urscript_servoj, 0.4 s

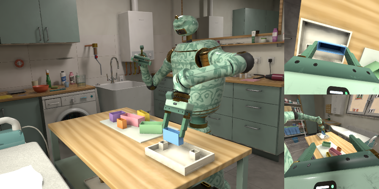R joints 31 34 -5 142 -111 71 -46, 374 -85 350, 30 95 -7, 92 -27 30, 110. L joints 80 88 -83 90 -119 73 6, 452 595 105, 32 11 -94, 36 -93 1, 85. Torso joints 339. Base. Camera 796 1390 425, -27 -94 -19, -96 28 -5
servoj([0.5479, 0.5987, -0.0878, 2.4767, -1.9340, 1.2344, -0.8066]) # right
rq_move(0) # right
servoj([1.3886, 1.5376, -1.4401, 1.5756, -2.0806, 1.2766, 0.1005]) # left
rq_move(59) # left
set_torso([0.339])
set_base([0.000, 0.000, 0.0000])

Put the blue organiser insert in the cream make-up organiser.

servoj([1.3780, 1.5337, -1.4457, 1.5755, -2.0835, 1.2607, 0.1004]) # left
rq_move(84) # left
set_base([0.000, 0.000, 0.0001])
